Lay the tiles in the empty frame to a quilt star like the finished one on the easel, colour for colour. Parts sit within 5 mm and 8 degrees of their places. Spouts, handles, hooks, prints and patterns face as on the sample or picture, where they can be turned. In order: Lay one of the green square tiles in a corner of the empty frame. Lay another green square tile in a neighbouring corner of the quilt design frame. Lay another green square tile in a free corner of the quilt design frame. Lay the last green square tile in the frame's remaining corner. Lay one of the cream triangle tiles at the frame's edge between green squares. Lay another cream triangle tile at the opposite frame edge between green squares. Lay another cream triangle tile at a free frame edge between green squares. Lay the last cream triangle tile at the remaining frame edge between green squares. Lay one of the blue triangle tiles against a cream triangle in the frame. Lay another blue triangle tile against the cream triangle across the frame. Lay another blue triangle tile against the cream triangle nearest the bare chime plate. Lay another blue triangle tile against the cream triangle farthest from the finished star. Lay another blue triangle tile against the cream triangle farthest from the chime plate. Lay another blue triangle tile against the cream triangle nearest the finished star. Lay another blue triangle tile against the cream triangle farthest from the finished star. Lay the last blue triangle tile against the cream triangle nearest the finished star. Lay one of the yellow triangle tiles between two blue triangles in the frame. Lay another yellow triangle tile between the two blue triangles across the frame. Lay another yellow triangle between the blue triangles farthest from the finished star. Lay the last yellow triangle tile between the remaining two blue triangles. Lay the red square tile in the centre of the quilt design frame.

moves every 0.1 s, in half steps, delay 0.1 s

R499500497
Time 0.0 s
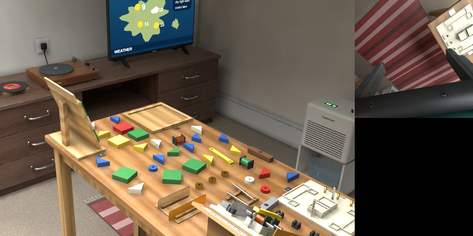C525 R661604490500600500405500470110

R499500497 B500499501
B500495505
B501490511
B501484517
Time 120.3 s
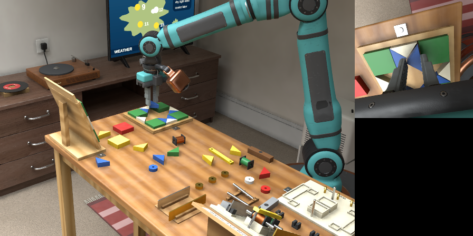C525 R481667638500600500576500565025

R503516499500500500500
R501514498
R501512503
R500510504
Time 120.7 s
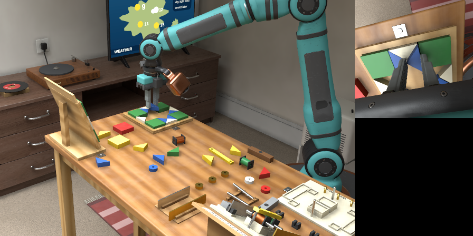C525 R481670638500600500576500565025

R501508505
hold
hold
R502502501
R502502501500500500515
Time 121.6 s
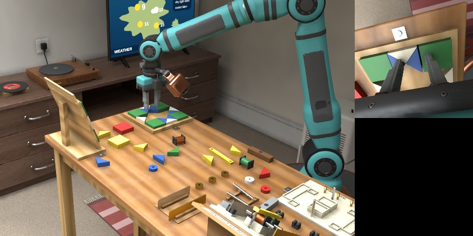C525 R481671639500600500576500565040

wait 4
R503500499
hold
hold
R503484499
R501468494
R492456471503496502500
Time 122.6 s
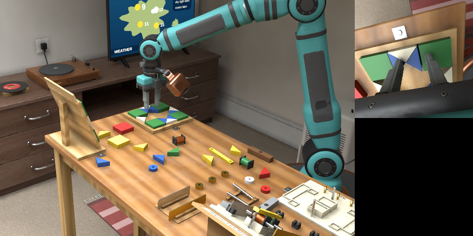C525 R481669639500600500576500565040

R481456439506492506500
R468466406509486508500
R461476383512484512500
R456488368512484512500
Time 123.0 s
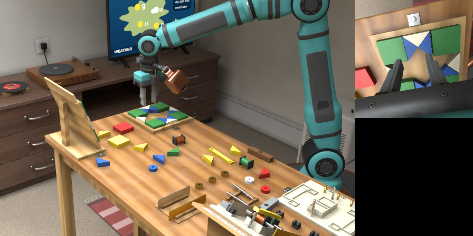C525 R477663627497600504572499569040

R455494362511484513500
R453498361509484512500
R453500361509484512500
R452500360509482512500
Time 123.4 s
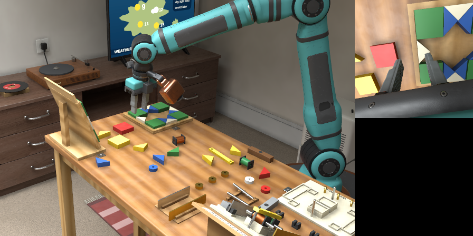C525 R469662605489599510566499575040

R453500359511482513500
R453498359510482515500
R453500359508484514500
R453500359508484514500
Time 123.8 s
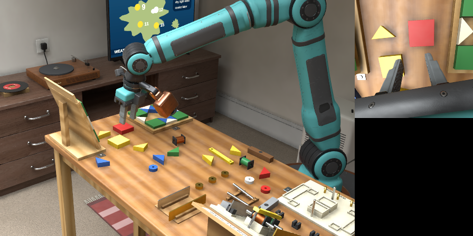C525 R461662583481597514559499581040

R453500359508484514500
R453500359508482514500
R453500359508482514500
R453508359508484514500
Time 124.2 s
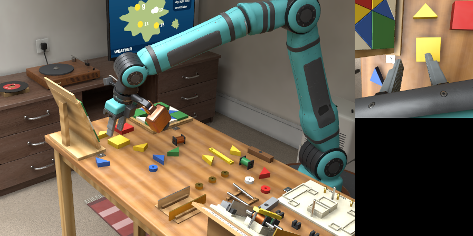C525 R453662561473595517551499586040

R454514364507484516500
R464524389506486513500
R476528424503488511500
R487522459
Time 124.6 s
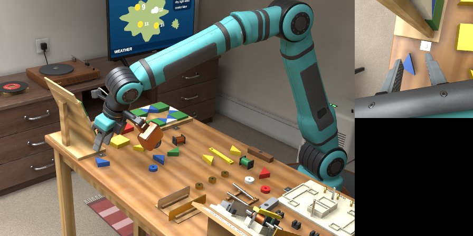C525 R446665542465592518544499590040

hold
hold
hold
hold
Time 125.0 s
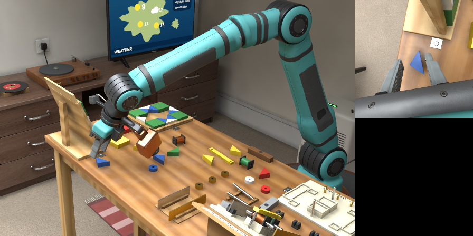C525 R445666539463591517543500590040

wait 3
R502502501
hold
hold
R502512501
R503522499502498501500
R503532499
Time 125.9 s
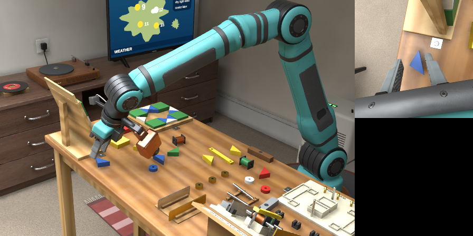C525 R445668540463591517543500590040

R503532499
R503524499500500500500
R503516499
hold
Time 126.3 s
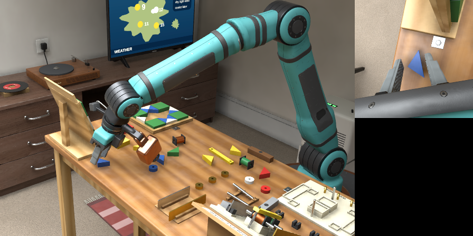C525 R445672539463591518542500591040

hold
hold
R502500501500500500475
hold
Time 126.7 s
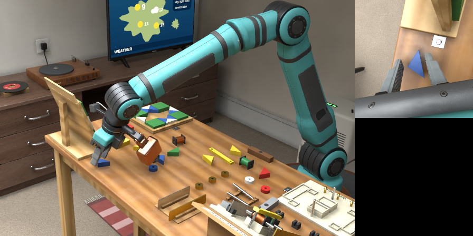C525 R446673539463591518542500591034

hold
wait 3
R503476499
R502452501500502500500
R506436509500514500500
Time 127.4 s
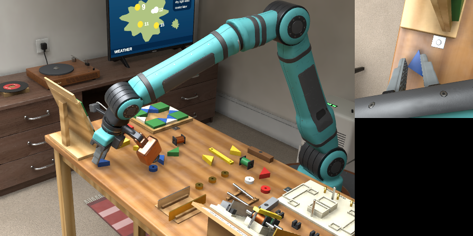C525 R446671539463591518542500591025

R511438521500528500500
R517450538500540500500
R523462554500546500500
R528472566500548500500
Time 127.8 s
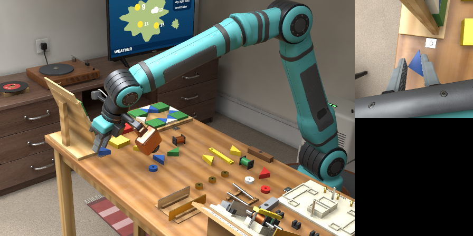C525 R447662543466591523555500583025

R532480571502550501500
R534488575502550501500
R534492575502550501500
R536496576500550500500
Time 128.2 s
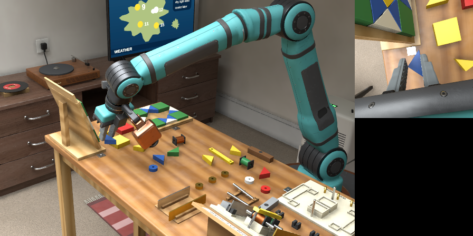C525 R452658554474591531576500565025

R536500576500550500500
R536500576500550500500
R537500574500550500500
R536498576500550500500
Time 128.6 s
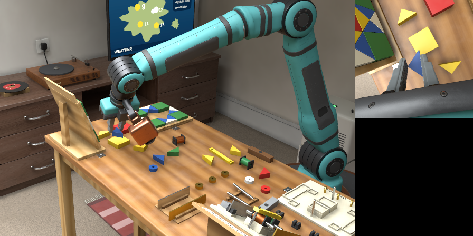C525 R457658566483591537591500542025

R535500573500550500500
R535500573501550498500
R535502573501550498500
R536500571501550498500
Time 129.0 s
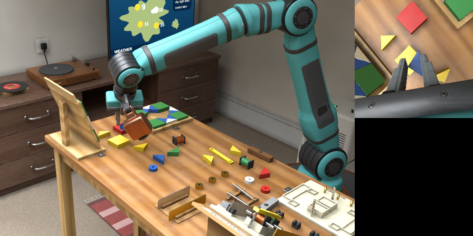C525 R462658578494592540599500515025

R536500571502550501500
R536500571502550501500
R536500571502550501500
R536500571500548500500
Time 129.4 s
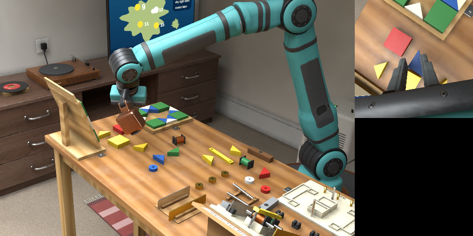C525 R468658590505591540599500488025

R536500571500548500500
R537502570500548500500
R537504570500550500500
R536508568500550500500
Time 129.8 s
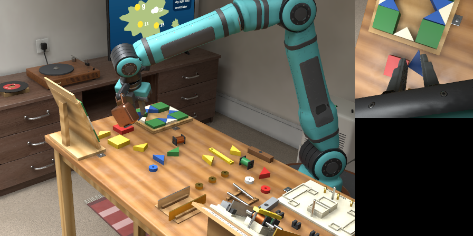C525 R473658601516591537592500462025

R534512567500550500500
R533520565501550498500
R532528559500548500500
R525532543500542500500
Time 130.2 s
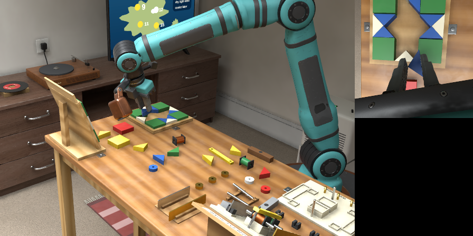C525 R478660612526591531578500437025

R517530527500534500500
R510522511
hold
hold
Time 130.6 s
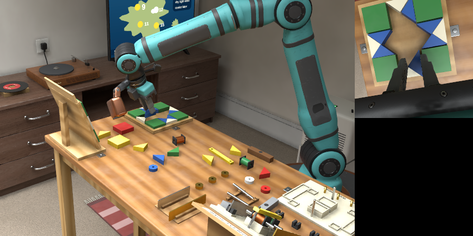C525 R481665616531591526566499425025

hold
hold
R502502501
R503506499500502500500
R503510499
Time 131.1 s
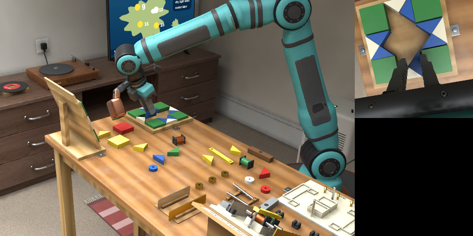C525 R481665616531591526565499424025

R503514499
R503516499
R503516499
R503516499
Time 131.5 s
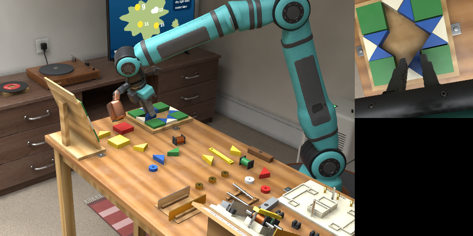C525 R481668616532591526565499424025

R501514498
R500512496
R500508496
hold
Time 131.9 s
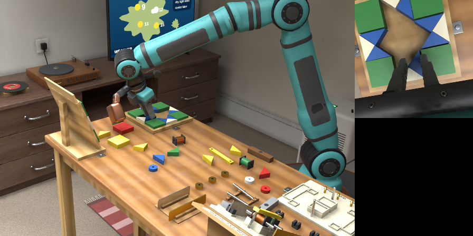C525 R481670616531591526565499424025

R502502497
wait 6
R503500499
hold
hold
R503500499502500501516
hold
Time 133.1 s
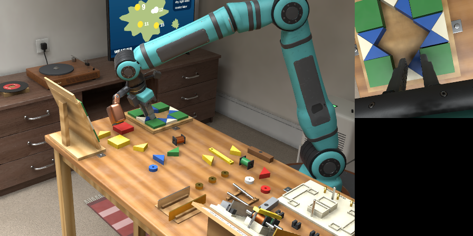C525 R481670615531591526565499424025

hold
hold
hold
hold
R503484499
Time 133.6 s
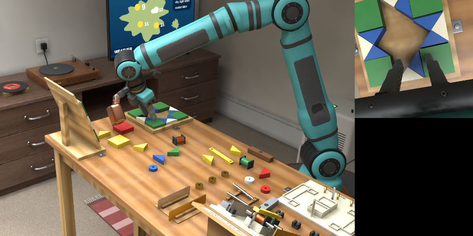C525 R481670615531591527565500424041

R504470493
R514458469496502502500
R526456438494504506500
R540464403493506507500
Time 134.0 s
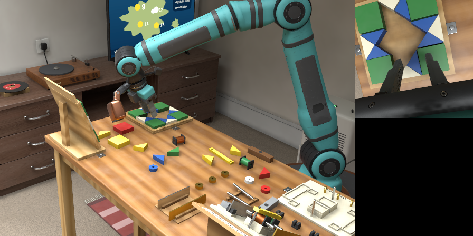C525 R482665612530592525564500423041

R551478379492508509500
R556490366492510509500
R559498360492510509500
R560500359492508509500
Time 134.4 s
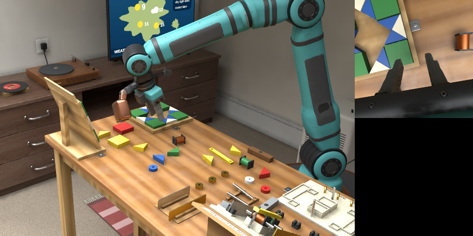C525 R490662592527594520560500420041

R560500359492508509500
R560502359492508509500
R560502359491510511500
R561504357491510511500
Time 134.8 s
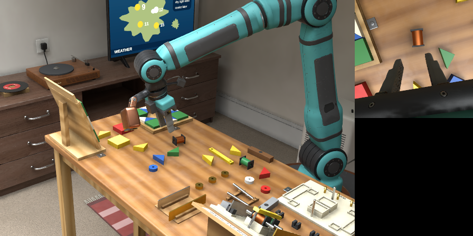C525 R499662569522596516557500418041

R561502357491510511500
R560502356492510509500
R559502358494508510500
R559504358494508510500
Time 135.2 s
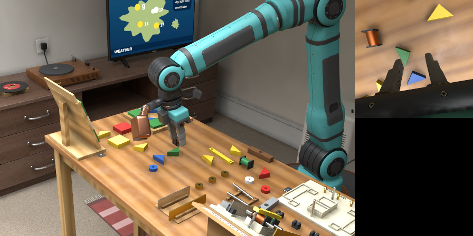C525 R509662547517598511553500415041

R559502358493508512500
R559502358491510511500
R559502358491510511500
R559504358492510509500
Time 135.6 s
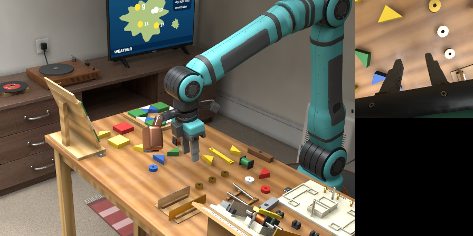C525 R518662524512599507549501413041

R560504359494508510500
R559504358494508510500
R558504359493508512500
R558510359493508512500
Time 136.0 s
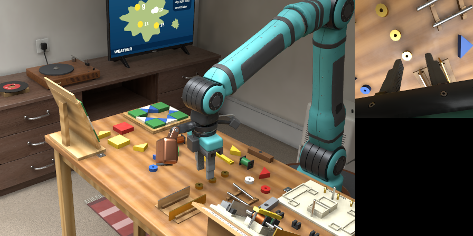C525 R527662502506600504545501411041

R556516366494508510500
R545526392493508507500
R531532423494506506500
R516526458495504504500
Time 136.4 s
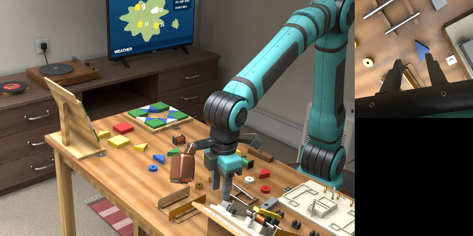C525 R534665484502600502541501409041

hold
hold
hold
hold
hold
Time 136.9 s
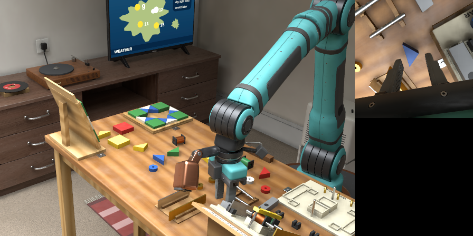C525 R535667481500600500540500408041

hold
R500502504
hold
hold
R498500503
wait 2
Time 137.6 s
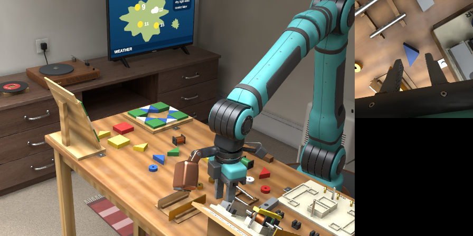C525 R535667481500600500540500408041

hold
R502512504500498500500
R503524507
R503534507
R502534504500498500500
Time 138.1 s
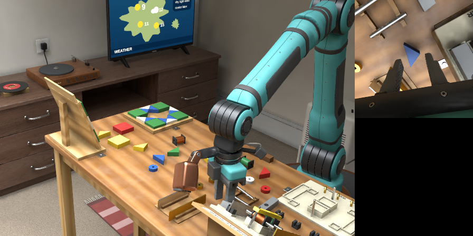C525 R535669481500600500541500409041

R501526503
R502516501
hold
hold
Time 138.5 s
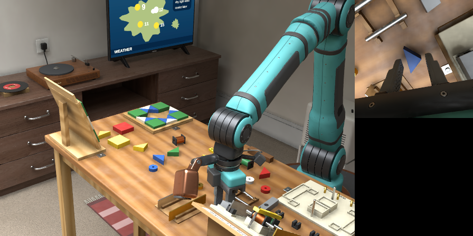C525 R535673482500600500542500409041

R499502502499500502475
hold
hold
hold
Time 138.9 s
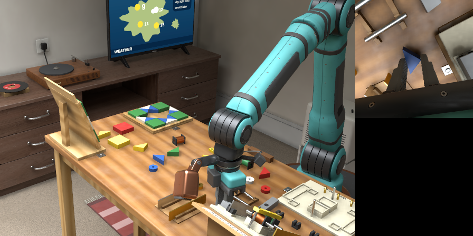C525 R535673482500600500542500409025

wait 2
R501476503
R501450505
R496430526500498500500
R488426551500496500500
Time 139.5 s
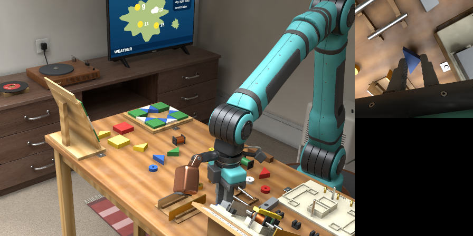C525 R535667482500600500542500409025

R477440587500494500500
R471458613500494500500
R468478633500494500500
R466490641500494500500
